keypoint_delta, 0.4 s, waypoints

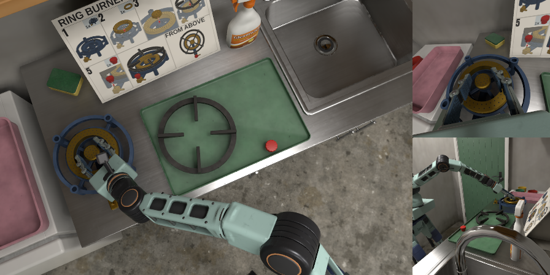R -324 977 180, -61 58 54, 67 1 74, 57. Base. Camera 1983, 0 98 22, 100 0 0

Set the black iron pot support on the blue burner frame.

R553467504503500514522500512
